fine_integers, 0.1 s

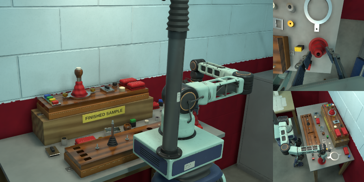R 366 -436 79, 1 0 -100, 34 -94 0, 61. Base. Camera -784 778 751, 77 -55 -32, -57 -82 3
36568,-43612,7899,-30897,-5477,-93,6142,0,0,0

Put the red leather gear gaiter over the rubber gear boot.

36586,-43583,7693,-30914,-5486,-109,6142,-5,-9,0
